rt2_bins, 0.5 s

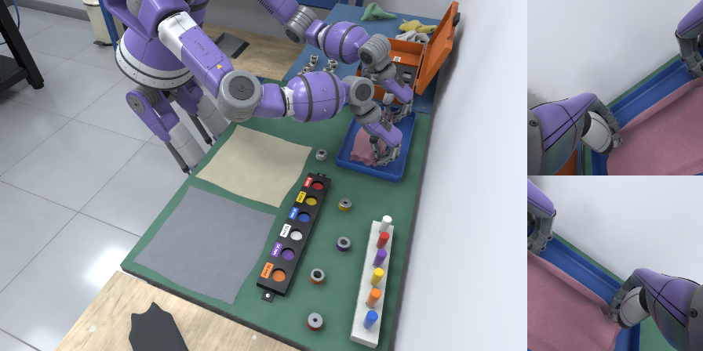R 657 -97 28, -2 1 -100, 100 0 -2, 0, tips 15 43 123, 20 56 125, 4 56 124, -12 52 122. L 659 93 27, -2 1 -100, -100 0 2, 2, tips 16 -41 122, 21 -57 125, 4 -57 124, -12 -53 122. Base. Camera 649 -899 731, -27 63 -73, 92 39 0

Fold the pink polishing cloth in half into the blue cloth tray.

0 130 128 128 128 128 128 255 128 122 129 128 131 129 128 130 128 128 131 128 130 128 128 128 128 128 255 128 128 128 128 128 128 128 128 128 128 128 128 128 128 128
